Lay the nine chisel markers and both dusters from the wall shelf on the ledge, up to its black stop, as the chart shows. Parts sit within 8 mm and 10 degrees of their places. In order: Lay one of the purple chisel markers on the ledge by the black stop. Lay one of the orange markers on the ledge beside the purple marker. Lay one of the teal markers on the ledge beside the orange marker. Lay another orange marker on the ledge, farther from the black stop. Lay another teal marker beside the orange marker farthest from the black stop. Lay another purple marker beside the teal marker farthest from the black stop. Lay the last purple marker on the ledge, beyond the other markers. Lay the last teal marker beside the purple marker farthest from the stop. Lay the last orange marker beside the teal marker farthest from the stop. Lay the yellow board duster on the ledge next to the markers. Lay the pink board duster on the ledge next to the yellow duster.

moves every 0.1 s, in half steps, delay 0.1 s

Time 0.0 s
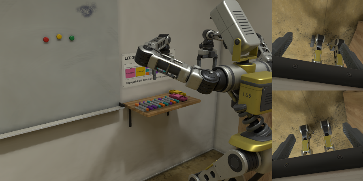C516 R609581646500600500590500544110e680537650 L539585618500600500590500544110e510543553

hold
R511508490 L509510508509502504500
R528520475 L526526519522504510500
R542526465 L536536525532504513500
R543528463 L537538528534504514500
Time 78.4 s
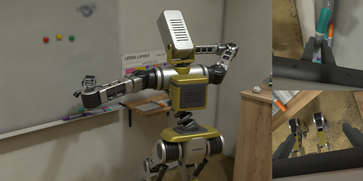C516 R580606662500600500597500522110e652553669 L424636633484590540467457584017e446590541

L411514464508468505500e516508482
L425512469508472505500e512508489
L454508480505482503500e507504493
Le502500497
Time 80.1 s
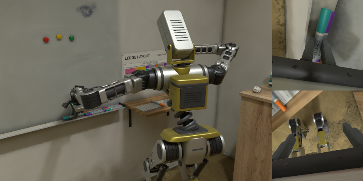C516 R580606663500600500597500522110e652553669 L403647631472587541450450571017e446591542

L500500504500500500510
L500500500499500502506
L500500500
hold
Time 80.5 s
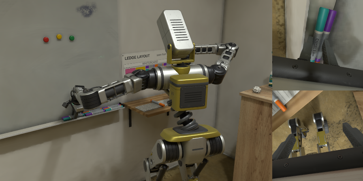C516 R580606663500600500597500522110e652553669 L403647632471587541451450571023e445591543

hold
hold
hold
L501496498
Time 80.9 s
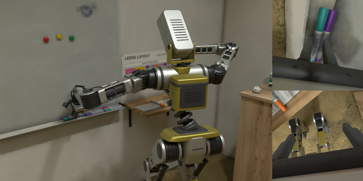C516 R580606663500600500597500522110e652553669 L403647632471587541451450571023e445591543

L508474491
L521452485501504498500
L552452500497514498500
L580466520493526496500e498500503
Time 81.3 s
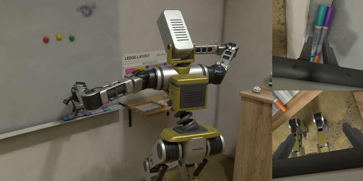C516 R580606662500600500597500522110e652553669 L407640630473587541452450572023e447591540

L597478534490532494500e485496519
L603482540489534495500e476488530
L604486541489536495500e472486537
L604486541489536495500e467482548
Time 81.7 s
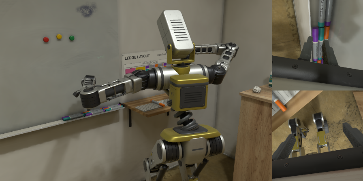C516 R580606663500600500597500522110e652553669 L428635637485591540470458585023e445590543

L604486541488536497500e463480554
L606488539488536497500e462478566
L603490540488536497500e462474581
L603492540488536500500e464468596
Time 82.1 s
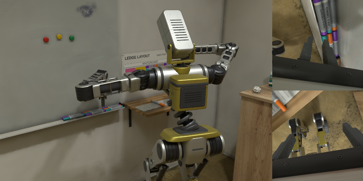C516 R580606663500600500597500522110e652553669 L451633646497594534493466594023e437586555

L604494541488536500500
L606496539488536500500
L604498541489536502500
L604500541489536502500
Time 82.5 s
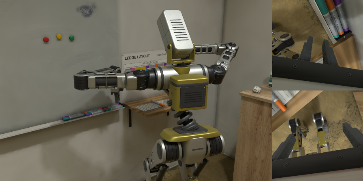C516 R580606662500600500597500522110e652553669 L473632655505597524519475595023e430578578

L604504541489534502500e518462638
L604506541491534503500e532464635
L604508541491536503500e549474634
L604510538490536505500e561482627
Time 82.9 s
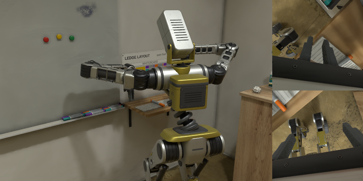C516 R580606662500600500597500522110e652553669 L496633664507599515544484588023e434570609

L601512539491536506500e574486619
L603512540491536506500
L603512540491534506500
L601514539493534507500
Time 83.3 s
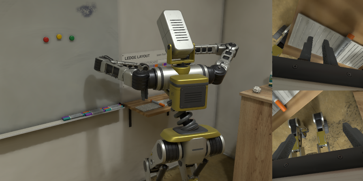C516 R580606663500600500597500522110e652553669 L518635673504600505567493574023e450567635

L593512536494532506500
L580510530496528507500e587502553
L549506517498516503500
hold
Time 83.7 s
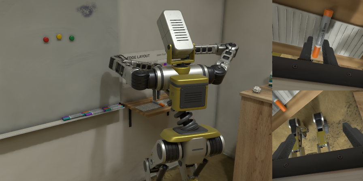C516 R580606663500600500597500522110e652553669 L537638680500600500582500558023e470568652

hold
hold
hold
hold
L499518502
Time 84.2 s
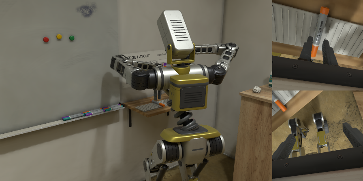C516 R580606663500600500597500522110e652553669 L537638680500600500582500557023e472568653

L500534504
L501534503
L500522500
L500514500
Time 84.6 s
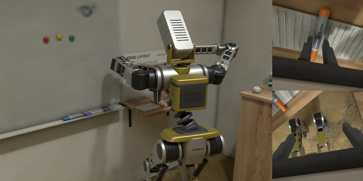C516 R580606663500600500597500522110e652553669 L537643681500600500582500557023e473571653

L500508500
L500504500
hold
hold
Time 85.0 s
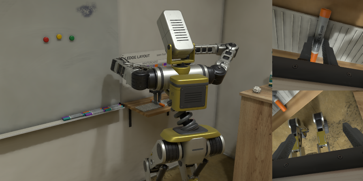C516 R580606663500600500597500522110e652553669 L537645681500600500582500557023e473573653

L500500500500500500489
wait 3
L500500500500500500494
hold
hold
L500476500
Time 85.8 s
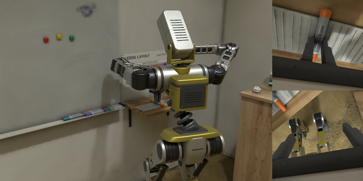C516 R580606663500600500597500522110e652553669 L537645681500600500582500557017e473573653

L495452497500502500500
L473450487499510502500
L446462477498518503500
L422474466496526507500e442476460
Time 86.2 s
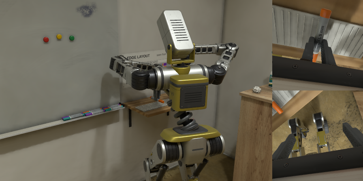C516 R580606663500600500597500522110e652553669 L535638680500600500584500555017e470569652

L409484460495532508500
L403490459496534509500
L403492459497534508500
L403492459497534508500
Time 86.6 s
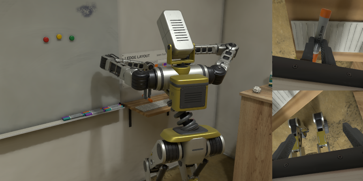C516 R580606663500600500597500522110e652553669 L516633672494600499594506535017e456566641

L403492459496532509500e437494424
L401494458498532511500
L403494459499534509500
L403496459499534509500
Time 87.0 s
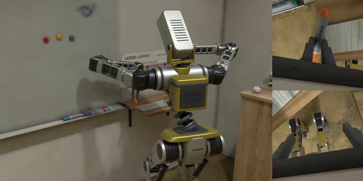C516 R580606663500600500597500522110e652553669 L495632662488599499599512510017e442566624

L403498459501534510500
L404502457501532510500
L403502459501532510500
L403504459501534510500
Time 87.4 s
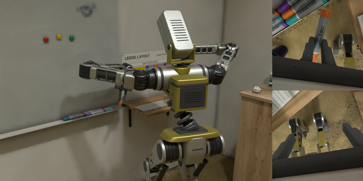C516 R580606663500600500597500522110e652553669 L474631653482598504597518485017e432571601

L403506459501534510500
L403508459502534508500
L403510459503534509500
L403512459503532509500
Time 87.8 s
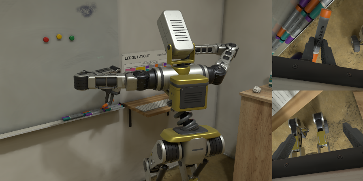C516 R580606663500600500597500522110e652553669 L453633644478597510589524462017e431580575

L404514460505532508500e537542398
L404514460505534508500e542542413
L404514460505534508500e543534423
L406514458505534508500e540524438
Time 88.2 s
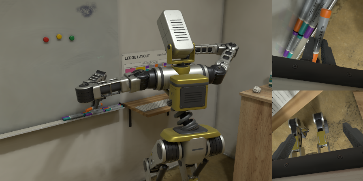C516 R580606663500600500597500522110e652553669 L432636635476595519576530442017e439588553

L409514460506532506500e535520453
L414514464506530506500
L427512470506526506500
L458506480502516504500
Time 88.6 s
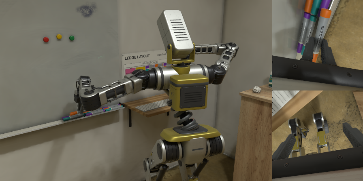C516 R580606663500600500597500522110e652553669 L412639626478593528559536427017e446593542

L485500493
hold
hold
L498514506
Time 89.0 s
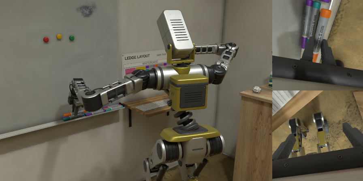C516 R580606663500600500597500522110e652553669 L407639623479593531553538424017e447593541

L498528511
L499532513
L499528513e494506510
L499518513
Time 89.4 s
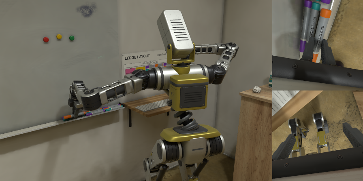C516 R580606663500600500597500522110e652553669 L406644625479593531553537424017e446592542

L501510513
hold
L502502501500500500510
L500500500500500500506
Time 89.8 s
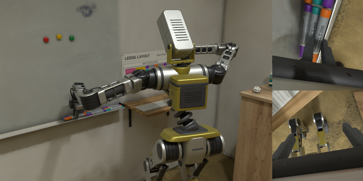C516 R580606663500600500597500522110e652553669 L406647628479593531553537424017e445593544

hold
hold
hold
hold
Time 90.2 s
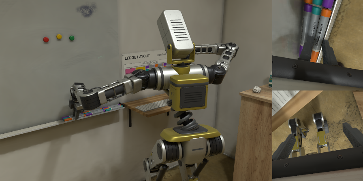C516 R580606663500600500597500522110e652553669 L406647628479593531553537424023e445593544

hold
hold
L506474494
L515448491
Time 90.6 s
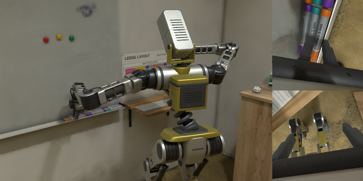C516 R580606663500600500597500522110e652553669 L406647628479593531553537424023e445593544

L542450508500502496500
L569468530501504491500e492502512
L585482545500504488500
L591488551501504487540
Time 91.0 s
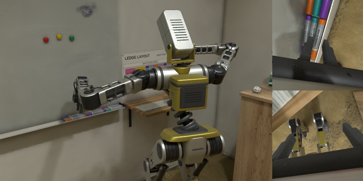C516 R580606663500600500597500522110e652553669 L415638630482593531553536423023e445592543

L591492554501506487540
L591492554501506487536e473490542
L591490554501504487500
L591490554503504488500
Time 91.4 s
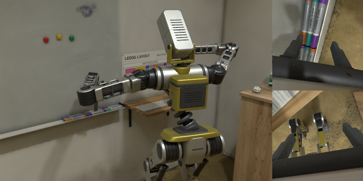C516 R580606663500600500597500522110e652553669 L435636641492594533553532422064e440590551

L592492552501504487500
L592492552501504487500
L593492555501504487500
L591492554501504487500
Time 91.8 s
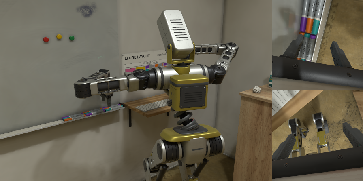C516 R580606663500600500597500522110e652553669 L455634653501594534554528421064e433583565

L591492554501504487500
L590492556504504486500
L590494556504504486500e503462592
L590494556501504487500
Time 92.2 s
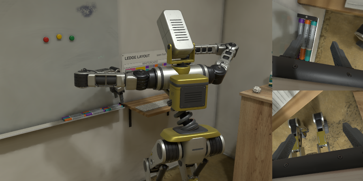C516 R580606663500600500597500522110e652553669 L475632665511593535554524420064e430576585

L589494557501504487500
L589496557501502487500
L588496559503502488500
L590496560504504486500
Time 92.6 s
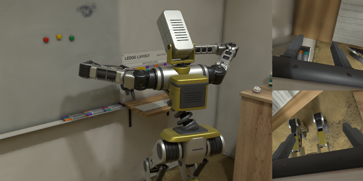C516 R580606662500600500597500522110e652553669 L494631677521591535555519418064e434569607

L588498559504504486500e541490584
L587500561501502487500e545490579
L587500561501502487500
L586500562504502486500
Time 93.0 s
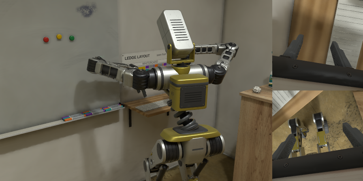C516 R580606662500600500597500522110e652553669 L514631690530588536555515418064e443567626

L586500562504502486500
L585500564503502488500e558510561
L585502564503502488500e565516561
L583502563503502488500e565522554
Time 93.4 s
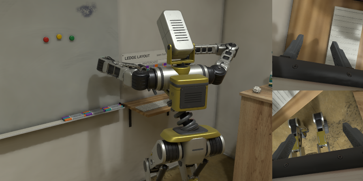C516 R580606663500600500597500522110e652553669 L533631704540584536555510417064e455569641

L582504565503502488500e568526549
L584504566504500486500e570528543
L582502565504500486500e573530538
L581504566503500488500e580536535
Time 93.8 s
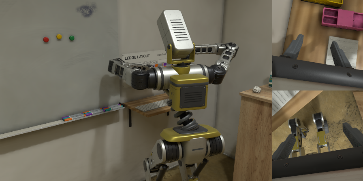C516 R580606663500600500597500522110e652553669 L552632718548579537554506416064e471574653

L581504566503500488500e586538529
L582502565503500488500e593538522
L575504560503500488500e596538517
L562504552504500491500e591532511
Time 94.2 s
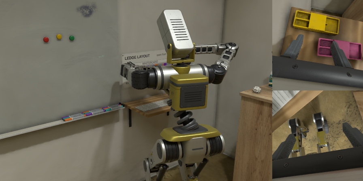C516 R580606663500600500597500522110e652552669 L571632731556574538554501416064e490583659

L533502533503500495500e557516503
Le517504499
hold
hold
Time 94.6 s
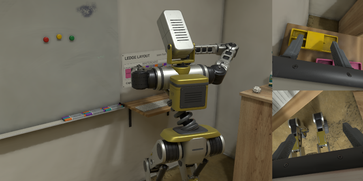C516 R580606663500600500597500522110e652553669 L580633738560571538554500416064e503587660

hold
hold
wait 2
L499500502
hold
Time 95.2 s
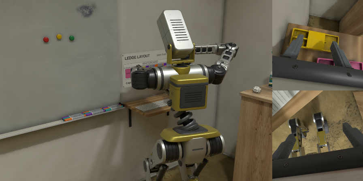C516 R580606663500600500597500522110e652553669 L579633738559571539554500416064e502587660

hold
L507520504500498500500
L512540508500494500500
L510540506
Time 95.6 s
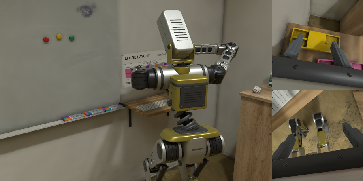C516 R580606662500600500597500522110e652553669 L580636739559571539555500417064e504588660

L503528502
L500518500
L501510498
L500504500
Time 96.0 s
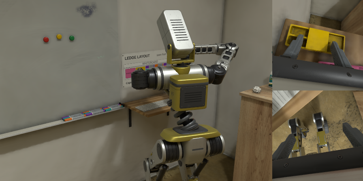C516 R580606663500600500597500522110e652553669 L581642740558571540557500418064e507592660

hold
hold
L500500500500500500474
hold
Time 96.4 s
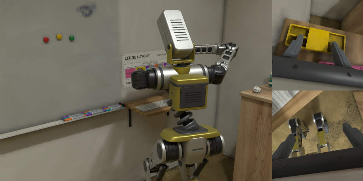C516 R580606663500600500597500522110e652553669 L581642740558571540556500417064e507592660

hold
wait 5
L501500498
hold
hold
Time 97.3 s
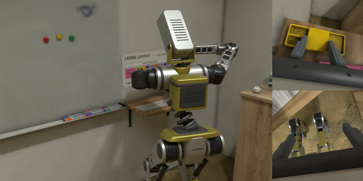C516 R580606663500600500597500522110e652553669 L581642740558571540557500417047e507592660

hold
L500476500
L500450500
L493438496
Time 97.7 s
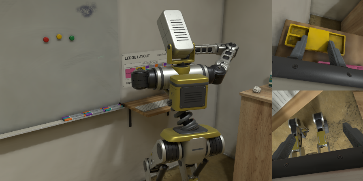C516 R580606663500600500597500522110e652553669 L581639739558571540556500417047e506591660

L480444487e456460502
L452464467498498499500e417460496
L426486448e389464488
L412498437498498499500e379472474
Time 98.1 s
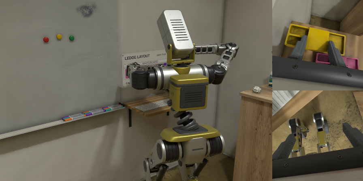C516 R580606663500600500597500522110e652553669 L574629734558571541558500418047e496583660

L411500435500496500500
L411500435500496500500
L411502435
L411500435497498501500
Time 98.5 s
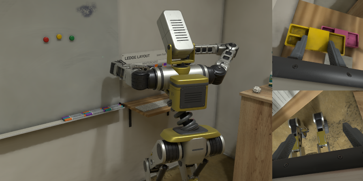C516 R580606663500600500597500522110e652553669 L555629720557570543560500420047e471577653

L412500437500496500500e417486440
L412500437500496500500
L411500435
L410500437499498502500
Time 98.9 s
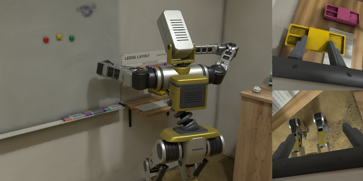C516 R580606663500600500597500522110e652553669 L535628706556570544562500422047e452575639

L410502437500496500500e438500412
L410502437500496500500
L410502437500494500500
L410502437497492501500
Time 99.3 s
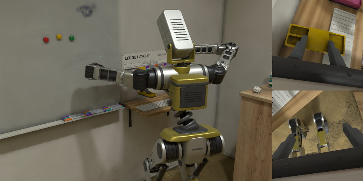C516 R580606663500600500597500522110e652553669 L516628692554570546564500423047e438575620

L410502440499492502500
L410502440500492500500
L409502439500490500500
L407502441500488500500
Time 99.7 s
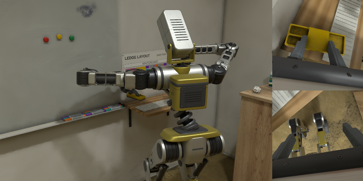C516 R580606663500600500597500522110e652553669 L497628679551570549569500428047e431578595

L407502441499486502500
L407502441499484502500
L407502441500482500500e529518392
L406502442500480500500
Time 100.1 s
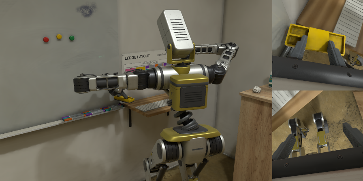C516 R580606663500600500597500522110e652553669 L477628666545571555577500436047e432580570

L406502442500478500500
L406504442497476501500
L407504445498474499500e542516427
L407504445500472500500
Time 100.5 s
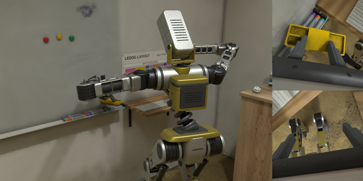C516 R580606663500600500597500522110e652553669 L457629653535571561587500451047e440583549

L405504444500470500500
L404502446499468502500
L406502447500466500500
L407504449500464500500e531510470
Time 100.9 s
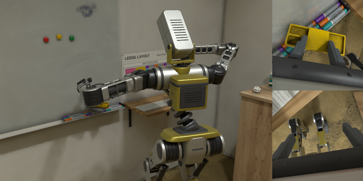C516 R580606663500600500597500522110e652553669 L436629641520571568596500472047e449586537

L408506450500464500500
L412504453499462502500
L412504453499462502500
L412504453500462500500
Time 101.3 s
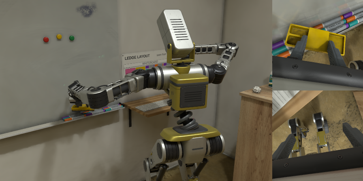C516 R580606662500600500597500522110e652553669 L417630630500571570600500499047e455586531

L412504453500462500500
L413504451499462502500
L413504451499462502500
L412502453500462500500e496498502
